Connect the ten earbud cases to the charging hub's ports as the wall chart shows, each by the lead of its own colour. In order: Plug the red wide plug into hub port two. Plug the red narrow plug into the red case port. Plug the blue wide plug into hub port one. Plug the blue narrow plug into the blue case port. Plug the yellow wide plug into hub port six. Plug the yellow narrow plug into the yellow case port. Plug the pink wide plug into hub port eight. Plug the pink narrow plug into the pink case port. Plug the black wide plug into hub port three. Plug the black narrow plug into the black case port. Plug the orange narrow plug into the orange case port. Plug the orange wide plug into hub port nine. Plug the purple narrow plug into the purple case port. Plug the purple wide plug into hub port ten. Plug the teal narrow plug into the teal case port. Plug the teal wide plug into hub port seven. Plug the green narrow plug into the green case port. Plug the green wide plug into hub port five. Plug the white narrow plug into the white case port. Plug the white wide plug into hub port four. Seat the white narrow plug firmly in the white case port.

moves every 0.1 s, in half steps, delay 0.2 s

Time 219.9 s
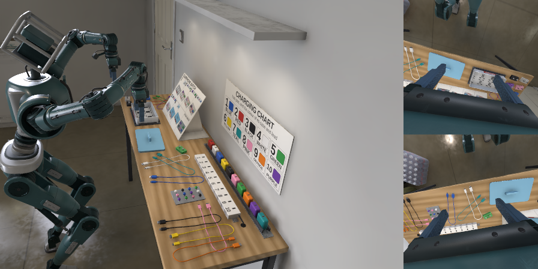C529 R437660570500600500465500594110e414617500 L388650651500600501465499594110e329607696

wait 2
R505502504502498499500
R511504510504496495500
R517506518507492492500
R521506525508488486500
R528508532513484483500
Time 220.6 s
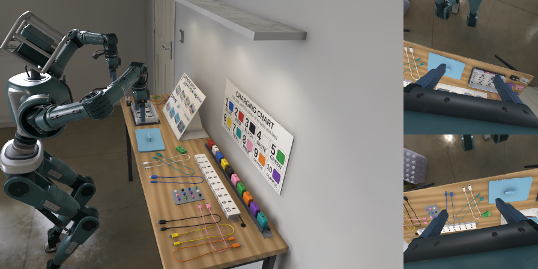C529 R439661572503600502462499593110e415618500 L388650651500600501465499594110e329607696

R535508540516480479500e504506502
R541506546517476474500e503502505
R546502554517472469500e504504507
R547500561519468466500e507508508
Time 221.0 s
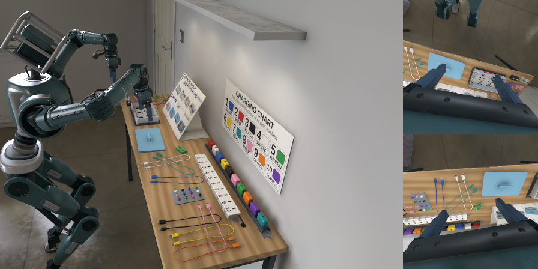C529 R446662580517598514449497586110e416619501 L388650651500600501465499594110e329607696

R548496567519462461500e507510508
R548488574520458456500e508512509
R545480580519454449500e508512509
R538472584519448445500
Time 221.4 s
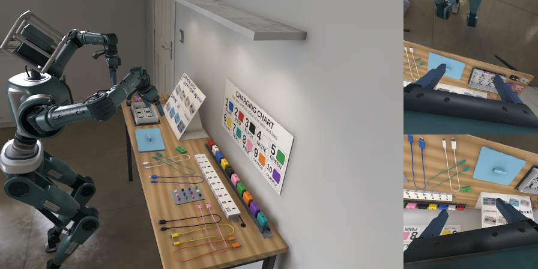C529 R456661594536587533429503570110e417621503 L388650651500600501465499594110e329607696

R528466588519444441500
R517458589517440434500
R503454589515438431500e508516509
R490454582514438425500e507516508
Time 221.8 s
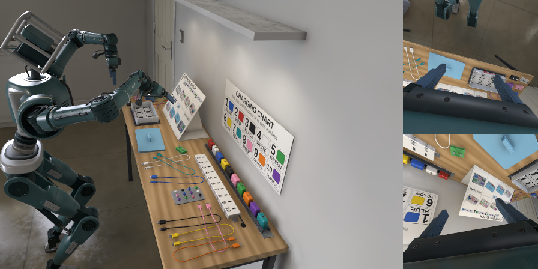C529 R462655612549563560413530540110e419625506 L388650651500600501465499594110e329607696

R480456572512438421500
R465464560510436418500
R452472549508436414500
R436486537509436412500
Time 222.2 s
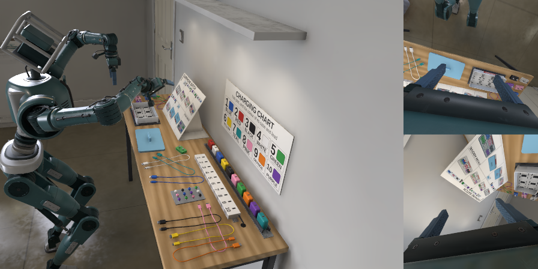C529 R459646627542531585432573507110e421628507 L388650651500600501465499594110e329607696

R423496527510436411500
R409510514509436409500
R395518503510434406500
R389526493513432402500
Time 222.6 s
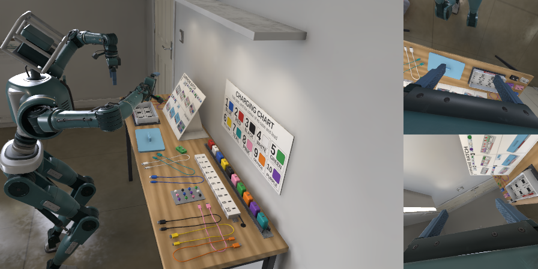C529 R443645633511508599492599493110e422634506 L388650651500600501465499594110e329607696

R395530483515430394500
R411532475513434388500
R433536472511438387500
R453542472508440391500
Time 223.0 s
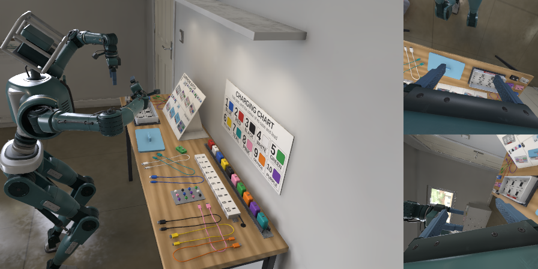C529 R422651631468509594563577515110e422638506 L388650651500600501465499594110e329607696

R476550467506440395500
R496556461500442401500
R512558453495442408500
R528556449490444415500
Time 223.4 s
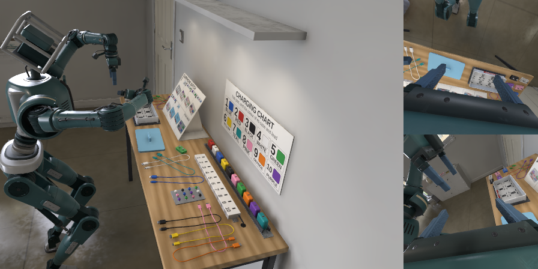C529 R416661624448540576585515551110e423633510 L388650651500600501465499594110e329607696

R542552445487446422500
R553546444481450428500e498476520
R559538442478452434500e497482515
R563526442477456444500e497482515
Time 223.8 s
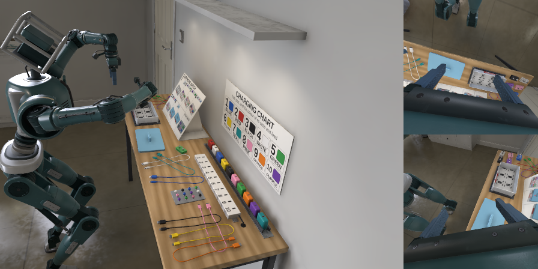C529 R424672612456575550556479580110e422627514 L388650651500600501465499594110e329607696

R564516444473462451500e496484514
R564508447473468458500
R560500451475472461500
R553494455476474467500e496486509
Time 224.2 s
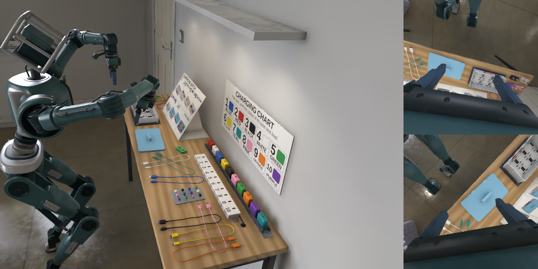C529 R437675600477594525522480595110e422624517 L388650651500600501465499594110e329607696

R546490459478480474500e498490508
R540492465481484479500e498492508
R532492472484488484500e498492508
R523492480487492489500e499496505
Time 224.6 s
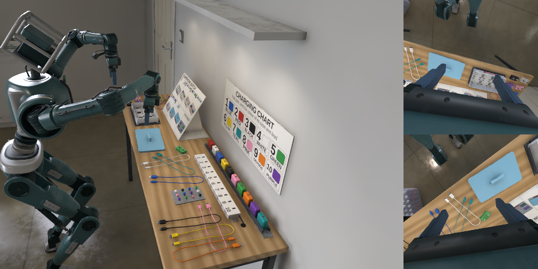C529 R447674592494600507504493600110e421621519 L388650651500600501465499594110e329607696

R515492486490494492500
hold
hold
R500500500
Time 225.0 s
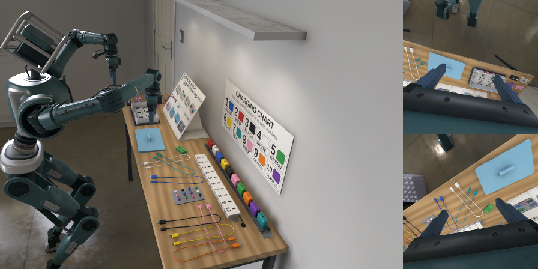C529 R450673588500600500499500600110e421621520 L388650651500600501465499594110e329607696

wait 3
B501503500
B503507499
B506512499
B508516498
B509520498
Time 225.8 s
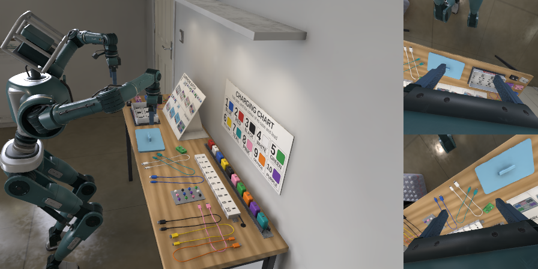C529 R451673590500600500499500600110e421621522 L388650653500600501465499594110e329607699

B510524498
B512527498
B514530497
B515532496
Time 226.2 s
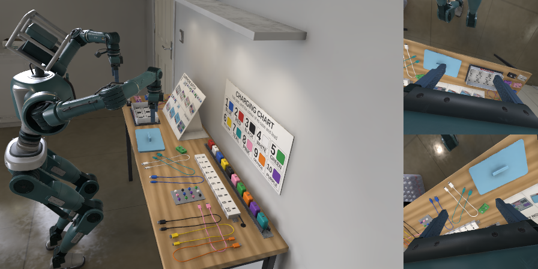C529 R451673599500600500500500600110e421621532 L389650662500600501465499594110e331607709

B515534496
B516536497
B517538497
B518540496
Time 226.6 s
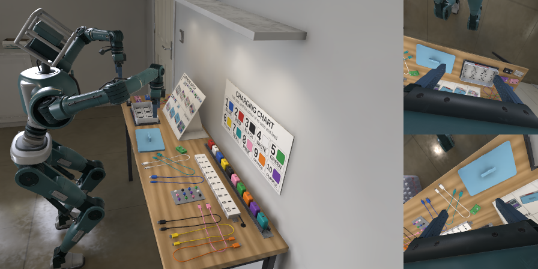C529 R452673612500600500501500600110e421621546 L391650677500600501466499594110e333607724

B518540496
B518540496
B518539496
B517538496
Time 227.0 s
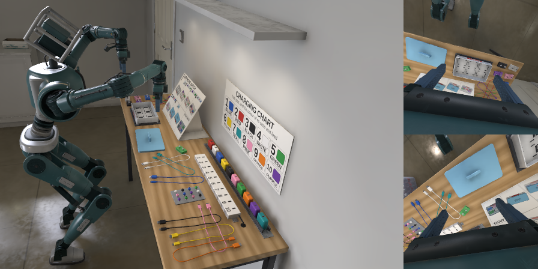C529 R454673629500600500502500600110e422621563 L393650694500600501467499594110e336607743

B517536497
B516535497
B515533497
B513530497
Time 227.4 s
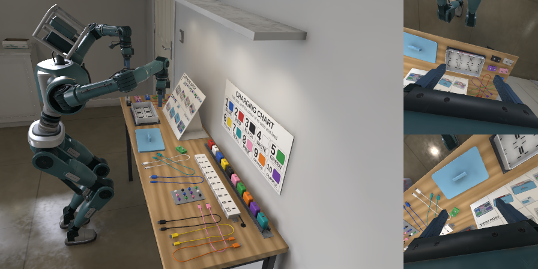C529 R456673645500600500503500600110e423621579 L395650711500600501468499595110e339607759

B512527497
B511523497
B509519498
B507515499
